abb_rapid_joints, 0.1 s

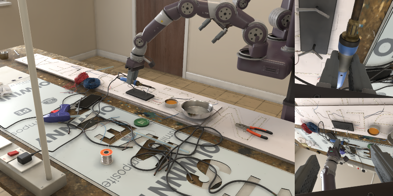R joints -47 -19 44 117 0 -7 -45, 333 107 336, 48 52 -70, -86 11 -50, 90. L joints 26 59 13 62 1 31 -27, 574 437 121, 22 9 -97, -2 100 9, 21. Torso joints 802. Camera -441 1611 743, 56 -72 -42, -79 -61 0
T_ROB_R: MoveAbsJ [-47.3,-19.0,44.0,116.7,-0.1,-7.2,-44.9], vmax, fine, tool0;
T_ROB_R: g_MoveTo 90.4;
T_ROB_L: MoveAbsJ [26.0,58.6,13.4,62.4,1.4,31.5,-26.7], vmax, fine, tool0;
T_ROB_L: g_MoveTo 21.2;
Set_torso [801.7];

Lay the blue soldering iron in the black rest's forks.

T_ROB_R: MoveAbsJ [-47.3,-19.0,44.0,116.7,0.0,-7.2,-45.0], vmax, fine, tool0;
T_ROB_L: MoveAbsJ [23.0,56.0,11.7,71.8,2.2,26.2,-26.9], vmax, fine, tool0;
T_ROB_L: g_MoveTo 0.0;
